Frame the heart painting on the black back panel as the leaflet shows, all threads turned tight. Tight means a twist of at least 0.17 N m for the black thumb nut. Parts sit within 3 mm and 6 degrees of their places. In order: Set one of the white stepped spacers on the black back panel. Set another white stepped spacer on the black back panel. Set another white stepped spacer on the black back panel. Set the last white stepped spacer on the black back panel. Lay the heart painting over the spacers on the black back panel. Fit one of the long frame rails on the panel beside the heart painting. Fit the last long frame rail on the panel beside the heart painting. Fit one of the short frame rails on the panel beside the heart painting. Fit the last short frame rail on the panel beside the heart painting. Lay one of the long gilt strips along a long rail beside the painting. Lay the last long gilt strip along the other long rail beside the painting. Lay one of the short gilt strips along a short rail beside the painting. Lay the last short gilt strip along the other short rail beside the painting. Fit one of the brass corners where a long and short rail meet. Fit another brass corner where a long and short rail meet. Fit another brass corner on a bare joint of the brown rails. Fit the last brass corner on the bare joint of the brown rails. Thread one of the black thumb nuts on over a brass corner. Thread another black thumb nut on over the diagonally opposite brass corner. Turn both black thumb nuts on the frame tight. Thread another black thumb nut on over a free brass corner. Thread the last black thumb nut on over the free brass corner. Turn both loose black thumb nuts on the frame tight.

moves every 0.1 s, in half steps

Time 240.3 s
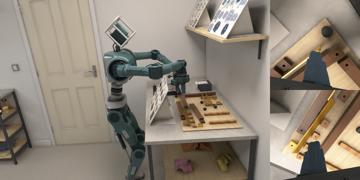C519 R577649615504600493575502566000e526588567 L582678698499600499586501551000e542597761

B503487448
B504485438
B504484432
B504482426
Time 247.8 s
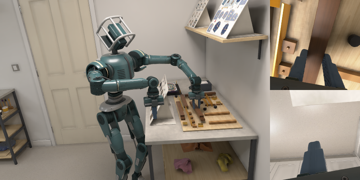C519 R516649530498600492600502508000e443588523 L601681621500600499600500499029e577599687

L496436564
L498452596501500502500
L495474617
L495490630501502502500
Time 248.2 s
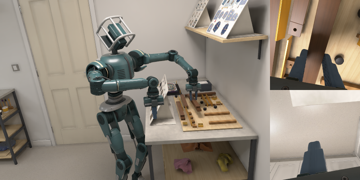C519 R516649530498600492600502508000e443588523 L601673643500600499600500499029e575593707

L495496633
L495498633500502500500
L496498632
L497498636
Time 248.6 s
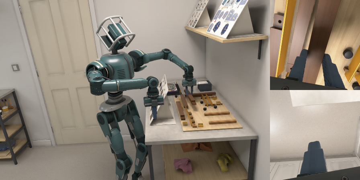C519 R516649530498600492600502508000e443588523 L600672671500600499600500497029e564593730

L497496639503500500500
L493500631503502500500
L491506626500502500500
Re502500499 L493504624498502501500e427506556
